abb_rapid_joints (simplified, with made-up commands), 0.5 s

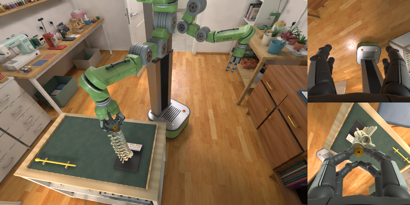R joints 77 54 37 16 51 -136 86, 216 -790 352, 0 0 -100, -38 -93 0, 18, tips 18 -17 147, 18 18 146, -18 6 143, -18 -7 143. L joints 0 -28 94 44 55 -141 145, 469 195 240, 0 0 -100, 0 -100 0, 126, tips 18 74 147, 18 -74 147, -18 -74 147, -18 74 147. Torso joints 762. Base. Camera 612 -943 877, -46 51 -72, 78 63 -6
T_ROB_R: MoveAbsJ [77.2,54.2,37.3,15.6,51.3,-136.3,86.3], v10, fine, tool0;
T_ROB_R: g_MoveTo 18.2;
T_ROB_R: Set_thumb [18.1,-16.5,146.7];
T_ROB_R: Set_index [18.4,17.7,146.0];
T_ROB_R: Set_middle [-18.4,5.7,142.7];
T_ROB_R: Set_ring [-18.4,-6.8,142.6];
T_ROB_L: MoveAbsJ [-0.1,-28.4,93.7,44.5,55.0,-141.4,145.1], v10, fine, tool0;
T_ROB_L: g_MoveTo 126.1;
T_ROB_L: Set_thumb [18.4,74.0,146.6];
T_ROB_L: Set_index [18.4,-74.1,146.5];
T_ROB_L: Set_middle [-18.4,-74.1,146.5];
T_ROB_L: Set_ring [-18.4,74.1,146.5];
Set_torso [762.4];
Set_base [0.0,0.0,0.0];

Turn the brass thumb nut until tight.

T_ROB_R: MoveAbsJ [75.8,51.1,43.4,12.4,51.6,-136.3,147.7], v50, fine, tool0;
T_ROB_R: g_MoveTo 3.2;
T_ROB_R: Set_thumb [18.3,-4.0,141.7];
T_ROB_R: Set_index [18.4,0.8,140.0];
T_ROB_R: Set_middle [-18.4,1.2,140.6];
T_ROB_R: Set_ring [-18.4,-2.0,140.5];
T_ROB_L: MoveAbsJ [-0.1,-28.3,93.4,45.0,55.7,-142.2,145.7], v10, fine, tool0;
Set_torso [760.8];
Set_base [-0.1,-0.2,0.0];
